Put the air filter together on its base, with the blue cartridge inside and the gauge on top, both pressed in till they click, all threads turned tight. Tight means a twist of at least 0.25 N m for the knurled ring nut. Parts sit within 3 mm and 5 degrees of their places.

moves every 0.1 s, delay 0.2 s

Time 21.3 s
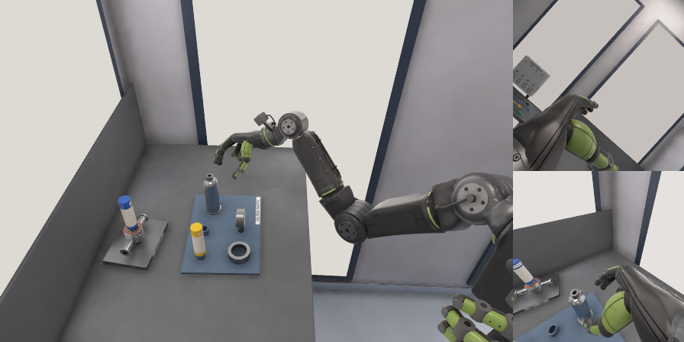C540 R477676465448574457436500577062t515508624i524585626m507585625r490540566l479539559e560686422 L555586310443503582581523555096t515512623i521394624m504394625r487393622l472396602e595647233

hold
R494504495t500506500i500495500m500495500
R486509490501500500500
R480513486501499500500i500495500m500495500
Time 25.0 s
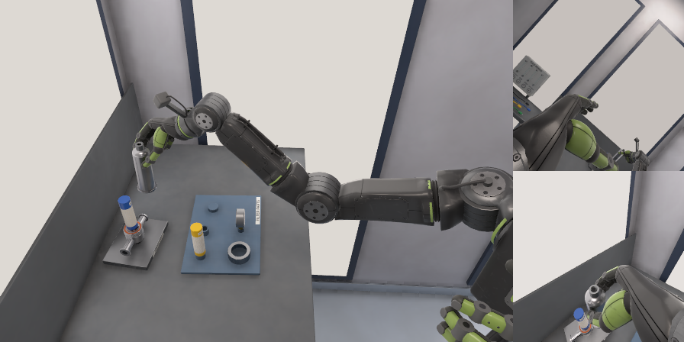C540 R426640432440574471457500590032t515522624i524569625m506570626r490542556l478542550e529644404 L555586309443503582581523555096t515512623i521394624m504394625r487393622l472396602e595647233

hold
hold
R503498499
hold
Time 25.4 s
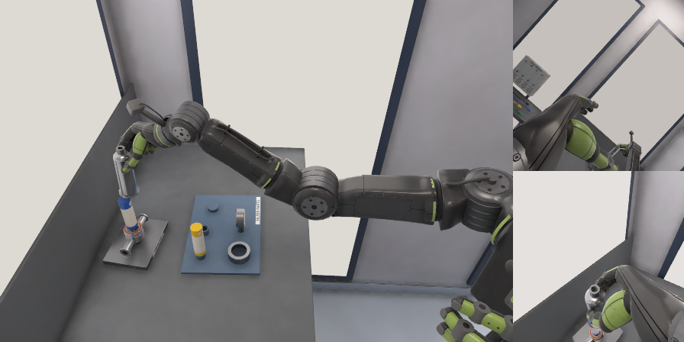C540 R421640429438574476463500593032t515522624i524569625m506570626r490542556l478542550e528640401 L555586310443503582581523555096t515512623i521394624m504394625r487393622l472396602e595646233

hold
R502497497
hold
hold
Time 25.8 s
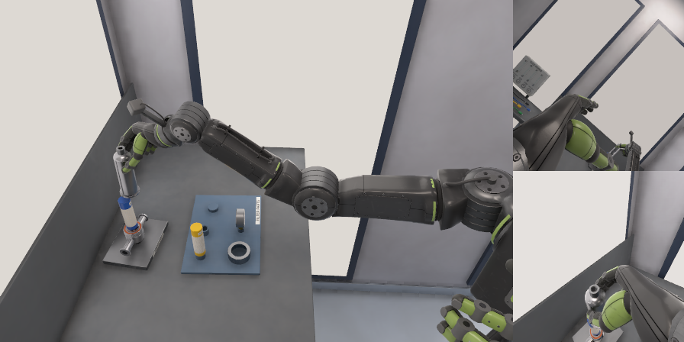C540 R421640429438574475463500593032t515522624i524569625m506570626r490542556l478542550e528640401 L555586309443503582581523555096t515512623i521394624m504394625r487393622l472396602e595646233

hold
R498500498500500499500
R493502496
R491503494501501498500
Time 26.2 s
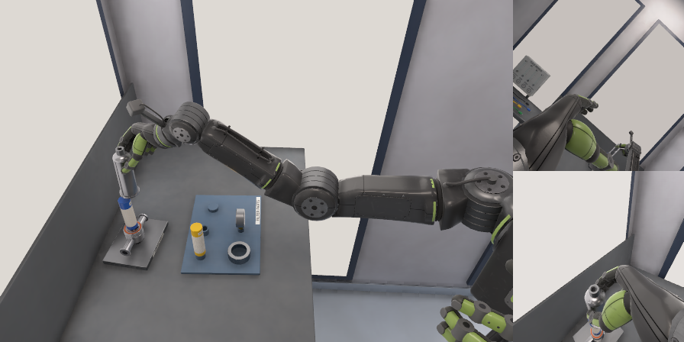C540 R421640429438575475463500593032t515522624i524569625m506570626r490542556l478542550e528639401 L555586310443503582581523555096t515512623i521394624m504394625r487393622l472396602e595646233

R492503494501501497500
R497504496501500498500
R502506499
R504512500
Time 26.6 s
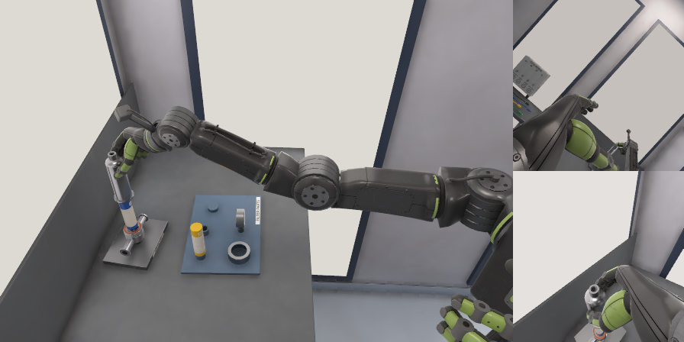C540 R416643427441577476463500593032t515522624i524569625m506570626r490542556l478542550e527628400 L555586309443503582581523555096t515512623i521394624m504394625r487393622l472396602e595646233

R504516500
R503524499
R503529499
R504530499
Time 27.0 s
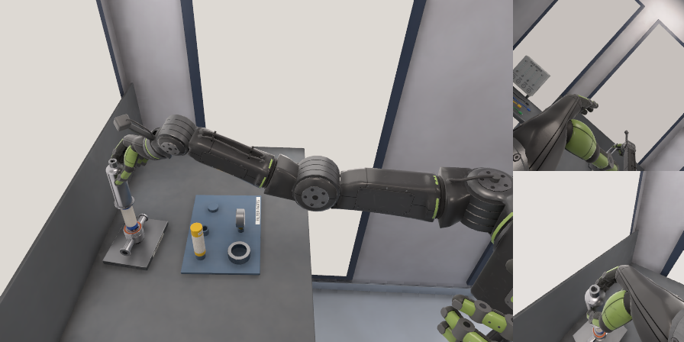C540 R416650427441577477463500593032t515522624i524569625m506570626r490542556l478542550e528636400 L555586310443503582581523555096t515512623i521394624m504394625r487393622l472396602e595646233

R504528499
R503522499
R503516499
R504507500
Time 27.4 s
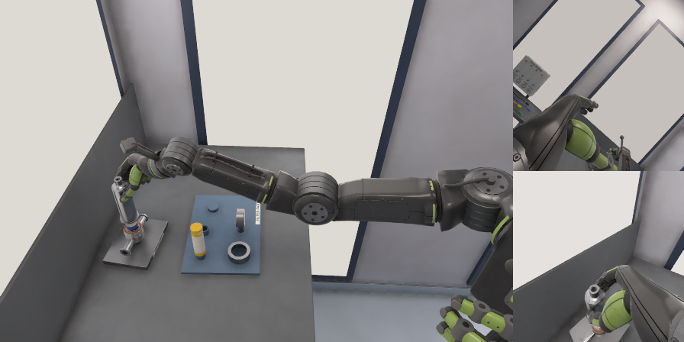C540 R416664427441577477463500593032t515522624i524569625m506570626r490542556l478542550e529645400 L555586310443503582581523555096t515512623i521394624m504394625r487393622l472396602e595646233

hold
hold
hold
hold
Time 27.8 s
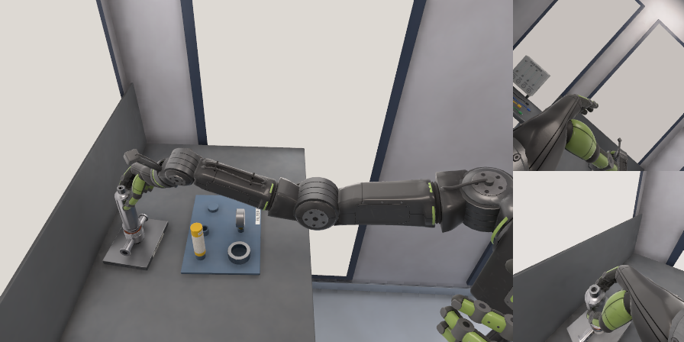C540 R416668427441577477463500593032t515522624i524569625m506570626r490542556l478542550e529647400 L555586310443503582581523555096t515512623i521394624m504394625r487393622l472396602e595646233

hold
R503496501
hold
hold
